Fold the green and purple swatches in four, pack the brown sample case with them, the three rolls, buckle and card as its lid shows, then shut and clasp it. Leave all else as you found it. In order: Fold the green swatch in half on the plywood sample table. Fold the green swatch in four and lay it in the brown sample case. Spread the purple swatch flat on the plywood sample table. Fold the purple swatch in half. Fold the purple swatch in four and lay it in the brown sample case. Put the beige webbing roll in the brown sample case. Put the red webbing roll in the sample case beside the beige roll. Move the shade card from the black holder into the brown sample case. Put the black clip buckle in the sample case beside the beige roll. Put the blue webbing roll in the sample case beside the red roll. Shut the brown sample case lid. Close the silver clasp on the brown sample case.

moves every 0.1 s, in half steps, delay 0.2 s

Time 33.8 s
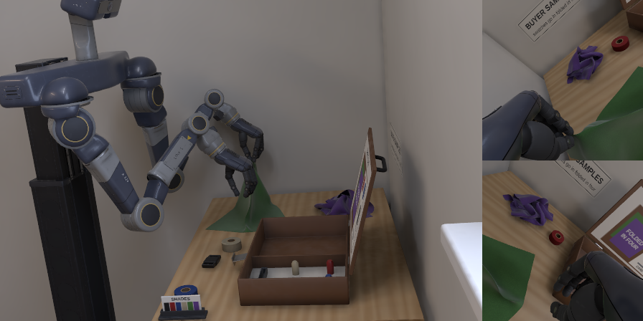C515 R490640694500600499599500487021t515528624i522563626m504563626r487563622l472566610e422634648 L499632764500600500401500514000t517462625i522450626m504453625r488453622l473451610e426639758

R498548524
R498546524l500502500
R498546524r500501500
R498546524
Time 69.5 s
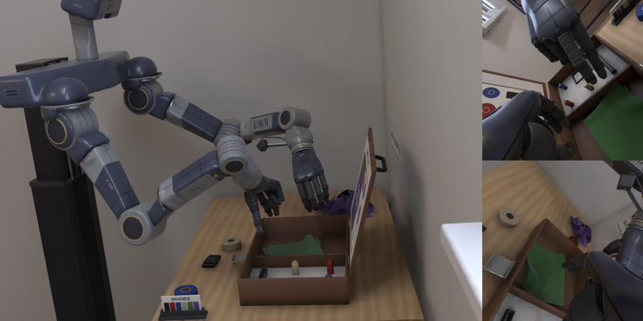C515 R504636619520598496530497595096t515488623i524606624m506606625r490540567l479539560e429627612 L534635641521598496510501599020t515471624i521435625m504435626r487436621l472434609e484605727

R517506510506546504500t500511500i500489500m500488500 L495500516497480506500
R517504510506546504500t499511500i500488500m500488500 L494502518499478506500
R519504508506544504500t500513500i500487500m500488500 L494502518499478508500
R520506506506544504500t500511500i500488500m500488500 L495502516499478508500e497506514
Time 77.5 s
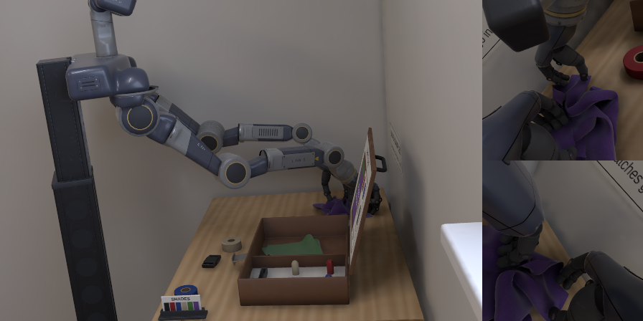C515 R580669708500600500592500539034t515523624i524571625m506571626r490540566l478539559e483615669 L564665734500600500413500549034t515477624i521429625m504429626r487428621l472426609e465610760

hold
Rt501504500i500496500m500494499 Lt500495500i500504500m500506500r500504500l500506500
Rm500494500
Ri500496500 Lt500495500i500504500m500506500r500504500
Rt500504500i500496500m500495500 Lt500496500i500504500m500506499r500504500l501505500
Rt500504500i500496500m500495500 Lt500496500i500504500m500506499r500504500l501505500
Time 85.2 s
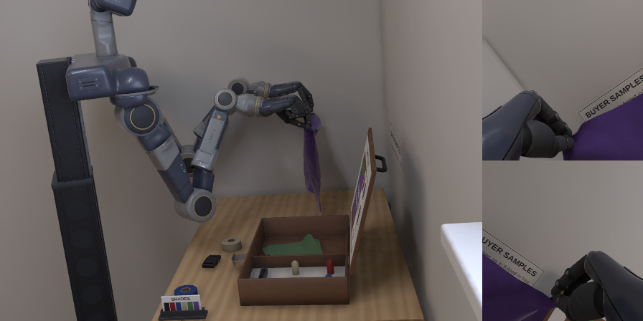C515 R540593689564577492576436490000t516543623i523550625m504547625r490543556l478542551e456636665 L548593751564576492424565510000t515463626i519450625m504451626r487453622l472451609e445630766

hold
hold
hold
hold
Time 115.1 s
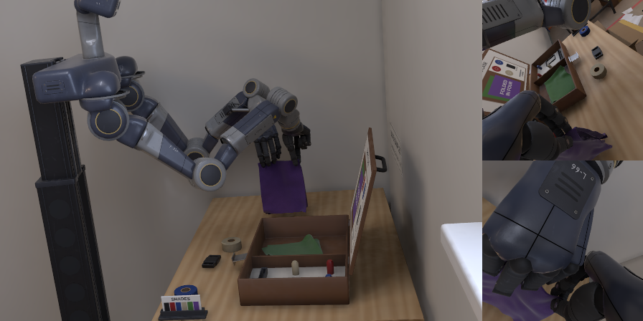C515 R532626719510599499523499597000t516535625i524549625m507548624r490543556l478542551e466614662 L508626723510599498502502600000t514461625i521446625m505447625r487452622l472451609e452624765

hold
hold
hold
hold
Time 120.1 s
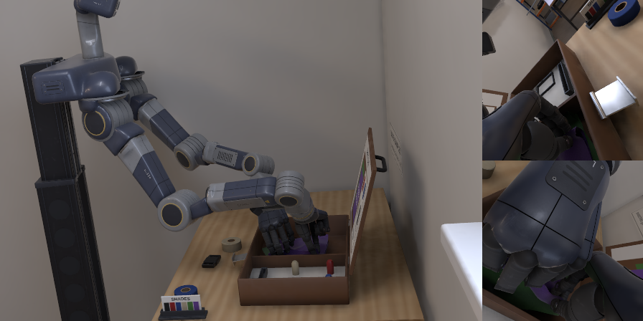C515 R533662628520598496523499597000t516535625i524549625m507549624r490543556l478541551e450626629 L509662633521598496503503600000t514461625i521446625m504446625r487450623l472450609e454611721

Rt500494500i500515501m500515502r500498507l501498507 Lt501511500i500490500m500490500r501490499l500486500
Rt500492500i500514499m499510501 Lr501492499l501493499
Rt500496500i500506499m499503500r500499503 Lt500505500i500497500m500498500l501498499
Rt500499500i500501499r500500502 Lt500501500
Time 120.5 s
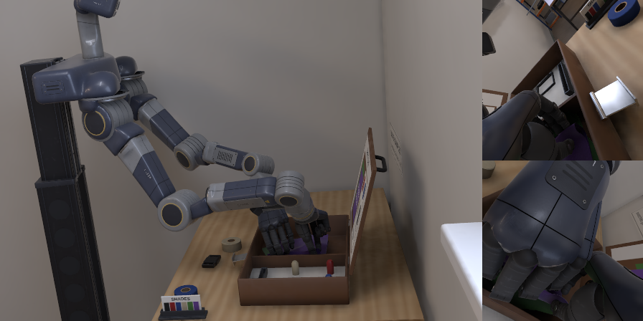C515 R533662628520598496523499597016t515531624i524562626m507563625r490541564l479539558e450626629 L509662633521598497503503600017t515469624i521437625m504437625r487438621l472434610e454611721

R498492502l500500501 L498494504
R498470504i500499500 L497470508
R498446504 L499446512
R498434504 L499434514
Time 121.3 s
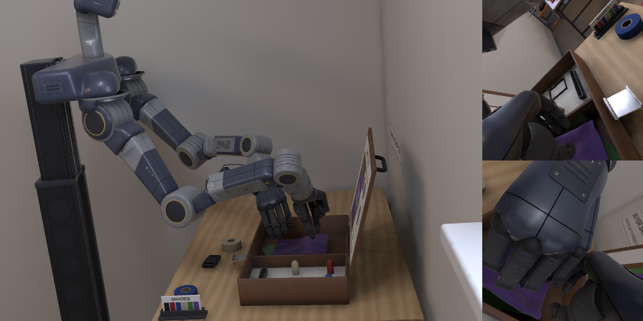C515 R533647628521598496523499597021t515529624i524564625m506565625r490540566l478539560e453624628 L509648636521598496503503600021t515471624i521435625m504436625r488435621l473433609e455612724

R483430444 L499432554
R489456465 L499458536
R495484490
L498498502
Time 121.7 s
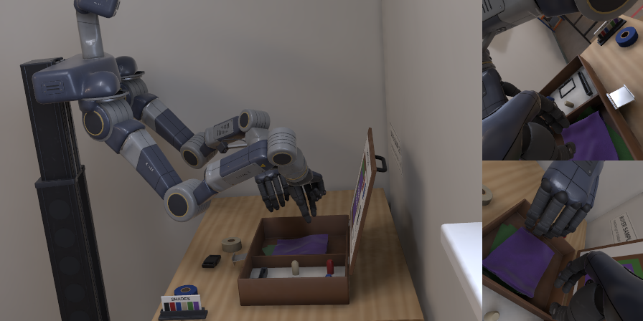C515 R530633617521598496523499597021t515529624i524564625m506565625r490540566l478539560e456618622 L509633647521598496503503600021t515471624i521435625m504436625r488435621l473433609e458613730

hold
R493500509t500495500i500505500m500504500 L495498510500496500500
R463508539502504502500t500487500i500513500m500513500 L492498549496480502500
R428518570504506504500t500479500i500521500m500521500 L490498595492462505500
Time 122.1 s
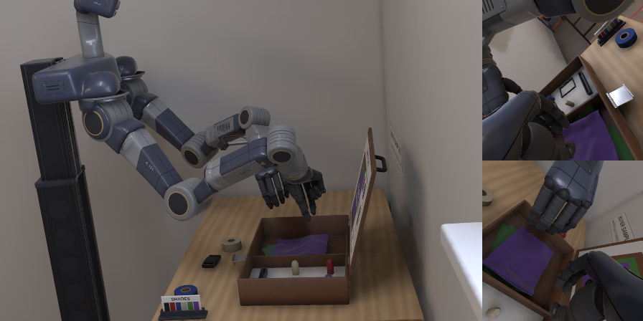C515 R530632616520598496523499597021t515529624i524564625m506565625r490540566l478539560e457616621 L509633647521598497503503600021t515471624i521435625m504436625r488435621l473433609e458613730

R410522585504506504500t500475500i500525500m500524500e434568543 L486498617490454505500
R408524585503506506500t500481500i500519500m500518500 L486498619490452505500
R407526578505504506500i500510500 L486498615490450505500
R407526576505504506500m500504500 L488498613490450505500
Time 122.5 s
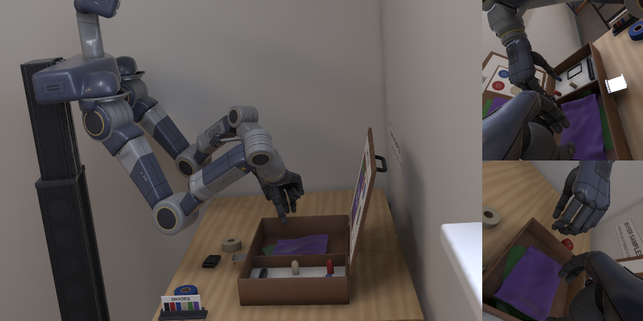C515 R515636631518598498527497596069t515505625i524589626m506589625r490540566l478539560e447628628 L507632667519598496475509597021t515471624i521435625m504436625r488435621l473433609e451624741

R407528576503506506500 L488500613492452505500
R409530579503506506500 L488500615492452505500
R421540582507508509500 L486500617490452505500
R433552585509510513500 L488498617489452507500
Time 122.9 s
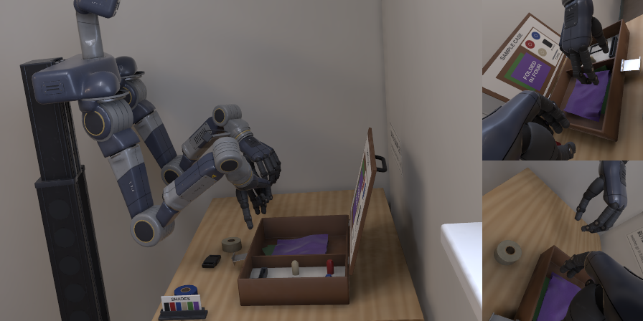C515 R495643647514599500532496595082t515498624i524595626m506595625r490540566l478539560e430638639 L504632691517598494442515580021t515471624i521435625m504436625r488435621l473433609e437634751

R443562585509512513500 L488498617491452507500
R451562578507512513500 L489500607492454505500
R470538550505508508500 L492500568496472504500
R489512517 L496500524500490502500
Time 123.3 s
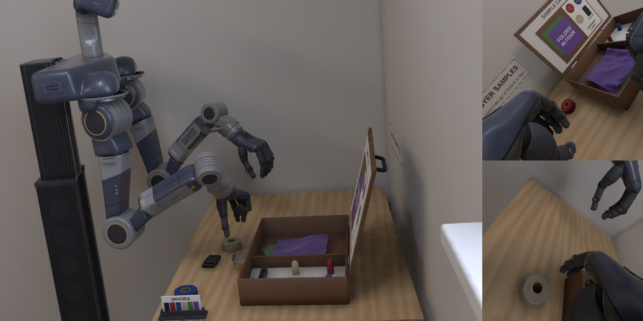C515 R480655666505600505540494592082t515498624i524595626m506595625r490540566l478539560e408642650 L502632716516598492417518553021t515471624i521435625m504436625r488435621l473433609e424640755

hold
hold
hold
hold
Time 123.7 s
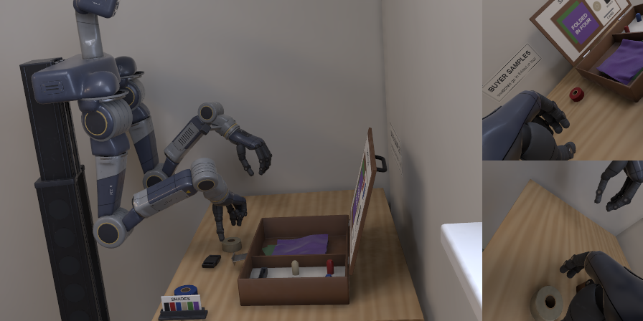C515 R478658670503600506542493591082t515498624i524595626m506595625r490540566l478539560e401642652 L501632722515599492413517545021t515471624i521435625m504436625r488435621l473433609e420641756

R498520502t500508500i500492500m500492500
R498540502t500512500i500489500m500488500
R500546500t500511500i500489500m500488500
R500540500t500511500i500489500m500488500
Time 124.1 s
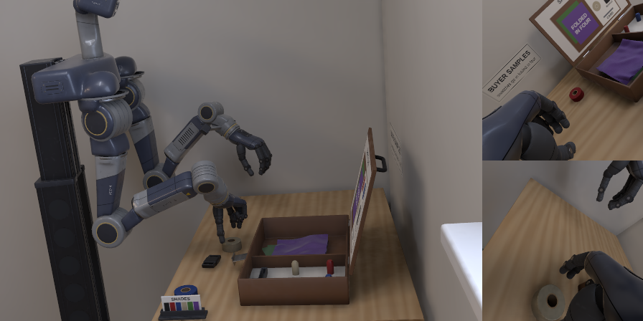C515 R478661670503600506542493591074t515502625i524591626m506591626r490540566l478539560e401642653 L501632722515599492413517546021t515471624i521435625m504436625r488435621l473433609e420641756

R498524502t500510500i500489500m500493500
Rt500508500i500495500m500495500
Rt500499500i500500499m500499500
Rt500506499i500498499m500496499r500500499l501500499
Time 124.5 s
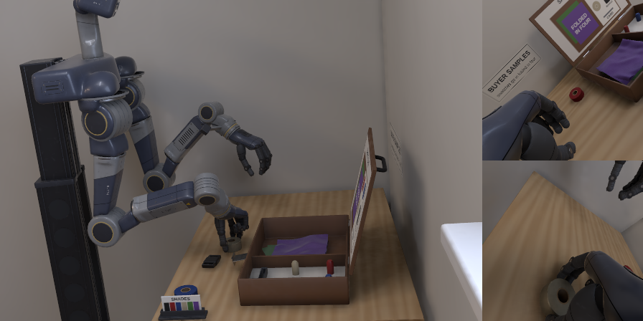C515 R478668670503600506542493591051t515513625i524578626m506579626r490540566l478539560e398641654 L501632722515599492413517546021t515471624i521435625m504436625r488435621l473433609e420641756

Rt501513498i499494499m500493498r500500497l501500497
Rt501517498i499492500m500491498
R498500500i499493499r500500497l501500497
Rt501518498i499491499m500489498r500500497l501501497
hold
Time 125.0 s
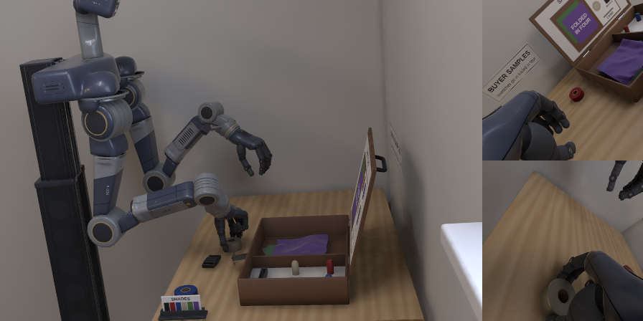C515 R478668670503600506542493591049t515514624i524577625m506578625r490540564l479539557e397641654 L501632722515599492413517546021t515471624i521435625m504436625r488435621l473433609e420641756

R498496500r500500497l500500498
R498476500t501518497r500500497l500500498
R498458500
R498466500r500501497l500501498
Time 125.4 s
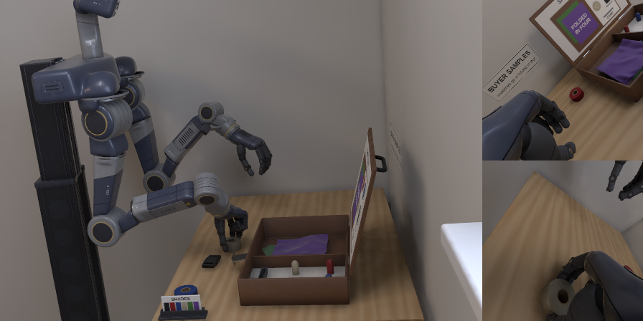C515 R478667670503600506542493591049t515513625i523576625m506578625r490540560l479539554e398641654 L501632722515599492413517546021t515471624i521435625m504436625r488435621l473433609e420641756

hold
hold
hold
Rr500501499l500501499
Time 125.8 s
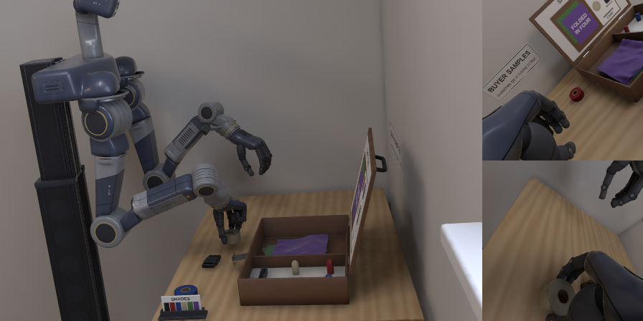C515 R478662670503600506542493591049t515513624i523576625m506578625r490541557l479540552e400642653 L501632722515599492413517546021t515471624i521435625m504436625r488435621l473433609e420641756

hold
R500500500
Rr499502499l500501500
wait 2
R503460470500518498500
R507424440500536498500
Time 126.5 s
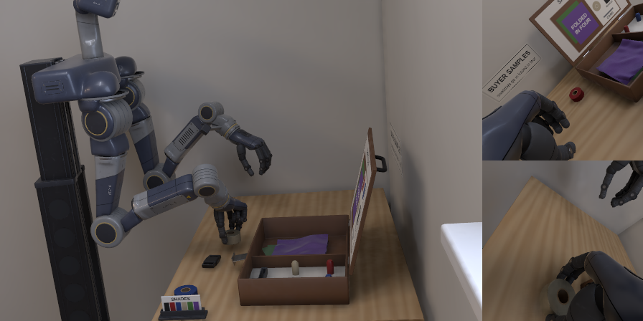C515 R478662670503600506542493591049t515513624i523576625m506578625r490543556l478542551e400642653 L501632722515599492413517546021t515471624i521435625m504436625r488435621l473433609e420641756

R514418427500542500500 L498498500
R525432424500540502500
R541456417500536500500
R558476413500532500500
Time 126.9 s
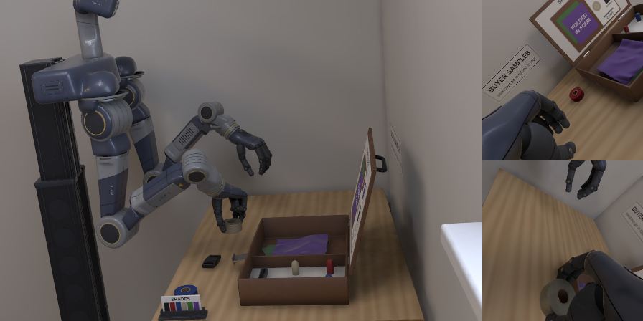C515 R481648657505600505563493577049t515513624i523576625m506578625r490543556l478542551e404642652 L501632722515599492413517546021t515471624i521435625m504436625r488435621l473433609e420641756

R564486411500532500500
R566488411498532500500
R566488409498530500500
R566490409498530498500
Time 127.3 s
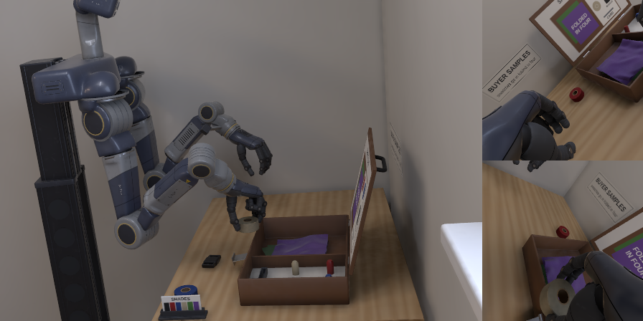C515 R494643638506600505580493559049t515513624i523576625m506578625r490543556l478542551e418642645 L501632722515599492413517546021t515471624i521435625m504436625r488435621l473433609e420641756

R565504415500530498500
R565522423500528500500
R564544431498528500500
R559558441496526498500
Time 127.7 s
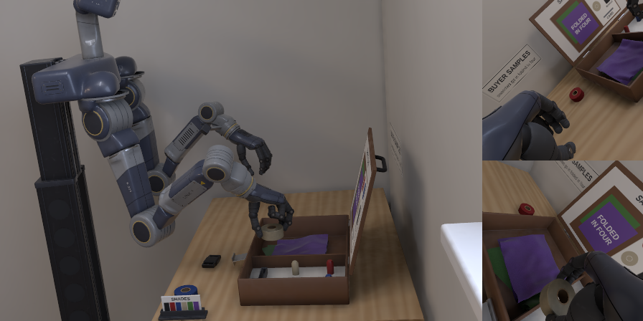C515 R509643619506600504591493540049t515513624i523576625m506578625r490543556l478542551e430638638 L501632722515599492413517546021t515471624i521435625m504436625r488435621l473433609e420641756

R535540467498514498500
R509514491498504498500
hold
hold
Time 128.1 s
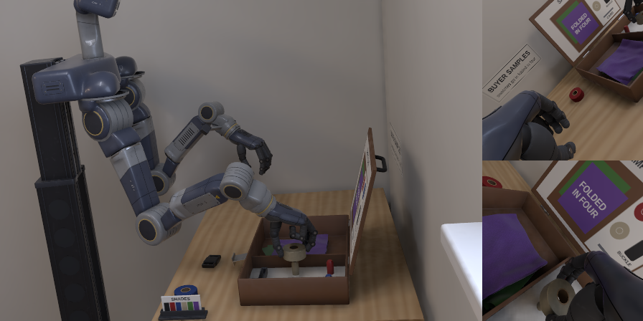C515 R519652609506600502596493526049t515513624i523576625m506578625r490543556l478542551e434636635 L501632722515599492413517546021t515471624i521435625m504436625r488435621l473433609e420641756

hold
hold
hold
R500498504
hold
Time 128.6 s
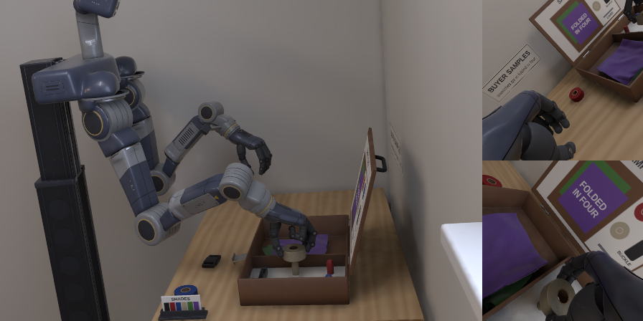C515 R519652609507600502596493526049t515513624i523576625m506578625r490543556l478542551e434636636 L501632722515599492413517546021t515471624i521435625m504436625r488435621l473433609e420641756

R498498502
hold
hold
R498506502
R500516504
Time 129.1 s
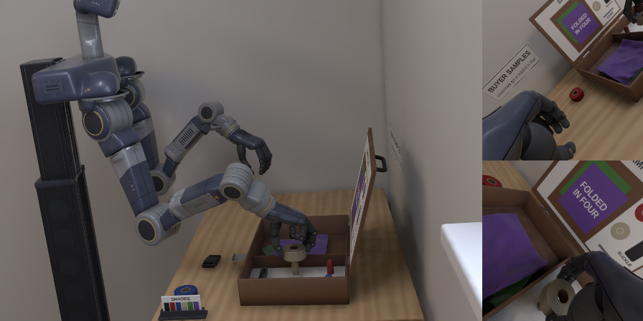C515 R519652609507600502596493526049t515513624i523576625m506578625r490543556l478542551e434636636 L501632722515599492413517546021t515471624i521435625m504436625r488435621l473433609e420641756

R500522504
R498526502
R498528500
R498528500
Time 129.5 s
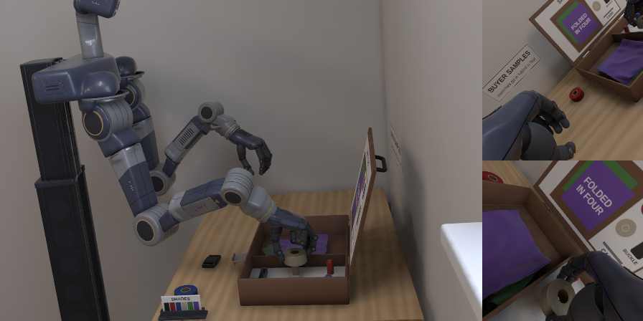C515 R519656609507600502596493526049t515513624i523576625m506578625r490543556l478542551e433637636 L501632722515599492413517546021t515471624i521435625m504436625r488435621l473433609e420641756

R498526502
R498524502
R498514502
hold
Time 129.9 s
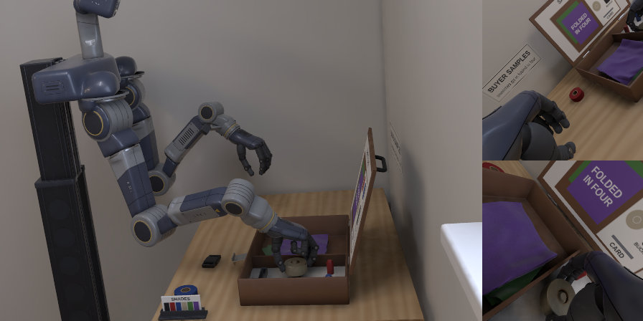C515 R519662609507600502596493526049t515513624i523576625m506578625r490543556l478542551e431638638 L501632722515599492413517546021t515471624i521435625m504436625r488435621l473433609e420641756

hold
Rt500509499i500496500m500495499
Rt500499500i500499500m500499500
R498500500t500498500i500501500m500501500
Rt500498500i500503500m500503500
Rt500497500i500504500m500504500
Rt500497500i500504500
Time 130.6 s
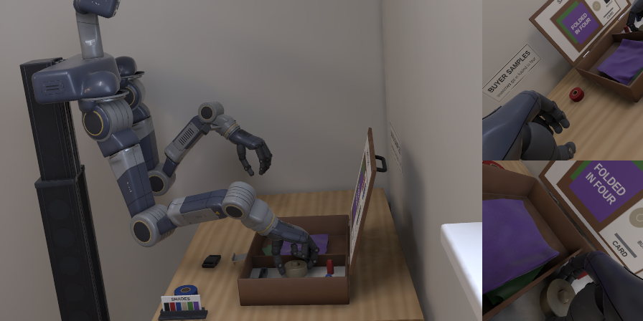C515 R519663609507600502596493526053t515511624i524578625m506579626r490543556l478542551e430638638 L501632722515599492413517546021t515471624i521435625m504436625r488435621l473433609e420641756

Rt500499500i500504500m500503500r500499502l500499501
Rr501496504l501498505
R498484502t500501500m500501500r500499505l500499503
R498460502t500501500r500499503l501498505
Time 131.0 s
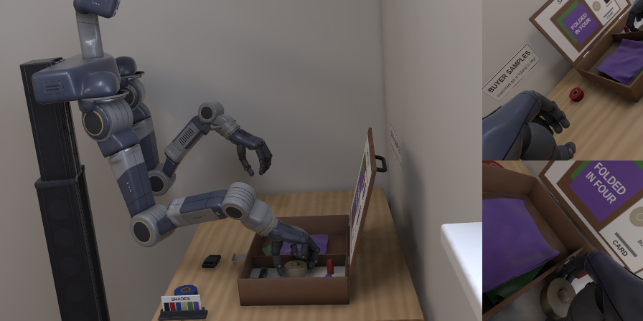C515 R519663609507600502596493526059t515509624i524582626m506583626r490542557l478542552e430638638 L501632722515599492413517546021t515471624i521435625m504436625r488435621l473433609e420641756

R500442502t500501500r500501504l500499504
R500432502l501499504
R498424502r500501503
R498416500r500500502
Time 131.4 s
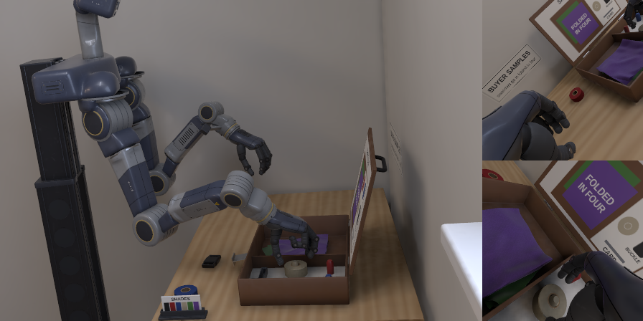C515 R519655609507600501596493526059t515510624i524583626m506583625r490541562l478539557e432637637 L501632722515599492413517546021t515471624i521435625m504436625r488435621l473433609e420641756

R498432500l500500501
R498466502r500499501
Rr500499501
hold
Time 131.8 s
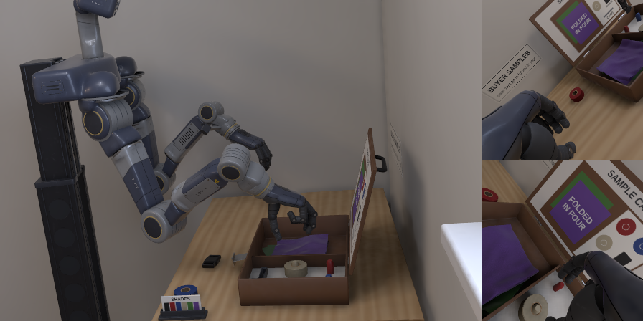C515 R519640609507600501596493526059t515510624i524583626m506583625r490541565l479539559e438634633 L501632722515599492413517546021t515471624i521435625m504436625r488435621l473433609e420641756

hold
R504498547506498503500t500492500i500508500m500508500
R508500593512498503500t500488500i500512500m500512500
R510500613514496503500t500490500
R511500611516496505500
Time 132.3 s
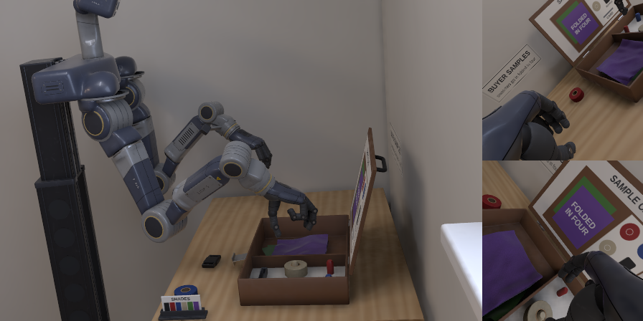C515 R520640616506600505596493527067t515506624i524588626m506588626r490540566l478539560e439634634 L501632722515599492413517546021t515471624i521435625m504436625r488435621l473433609e420641756

R517502608512498505500
R525506607508498503500
R533506605506498501500
R539508604
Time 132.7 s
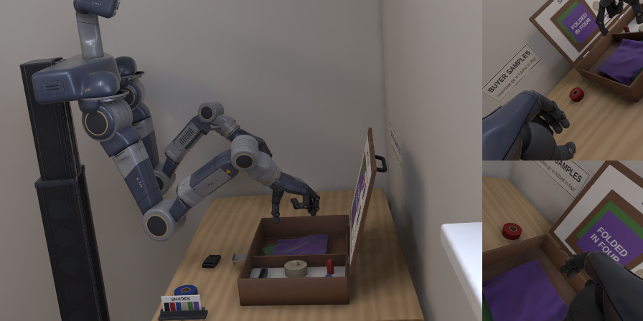C515 R523640640502599514596494528082t515498624i524595626m506595625r490540566l478539560e438636640 L501632722515599492413517546021t515471624i521435625m504436625r488435621l473433609e420641756

R541508604e519492514
R539510604502500500500
R539508602
R542510600504500498500
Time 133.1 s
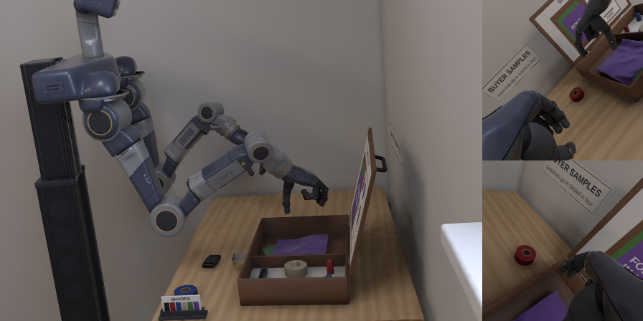C515 R532642663501599516596494529082t515498624i524595626m506595625r490540566l478539560e441635644 L501632722515599492413517546021t515471624i521435625m504436625r488435621l473433609e420640756

R544522590508498501500
R548538578514496503500
R551558561522494506500
R551570540528494506500
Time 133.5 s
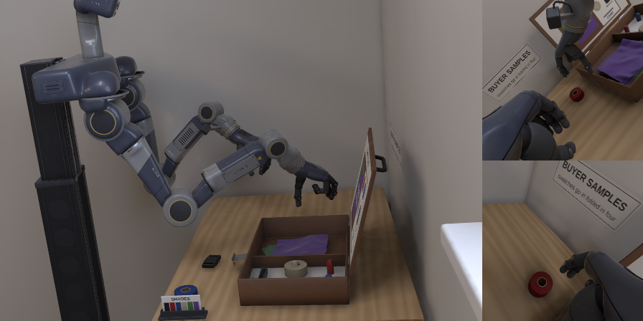C515 R542647684500598520595494530082t515498624i524595626m506595625r490540566l478539560e448631649 L501632722515599492413517546021t515471624i521435625m504436625r488435621l473433609e420640756

R533548519520498504500
R510516505
hold
R496498498
